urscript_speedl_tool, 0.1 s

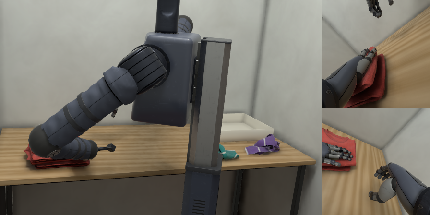R -210 457 1647, -9 100 1, -98 -9 18, 50, tips 15 14 124, 21 79 126, 4 79 125, -13 80 121, -27 82 109. L -297 619 1465, -22 87 43, 41 48 -77, 31, tips 56 -104 74, 27 -146 91, 5 -155 101, -18 -148 92, -40 -124 85. Base. Camera 610, 2 24 97, 100 -7 0

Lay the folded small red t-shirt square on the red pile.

speedl(in_tool([0.000, 0.000, 0.000, 0.00, 0.00, 0.00]), a=5) # right
rq_move(123) # right
set_thumb([0.000, 0.000, 0.000]) # right
set_index([0.000, 0.000, 0.000]) # right
set_middle([0.000, 0.000, 0.000]) # right
set_ring([0.000, 0.000, 0.000]) # right
set_little([0.000, 0.000, 0.000]) # right
speedl(in_tool([-0.011, 0.002, -0.003, 0.00, 0.00, 0.00]), a=5) # left
rq_move(175) # left
set_thumb([0.000, 0.000, 0.000]) # left
set_index([0.001, 0.005, 0.018]) # left
set_middle([0.000, 0.000, 0.000]) # left
set_ring([-0.001, 0.004, 0.014]) # left
set_little([0.000, 0.000, 0.000]) # left
set_base([0.000, 0.000, 0.00])
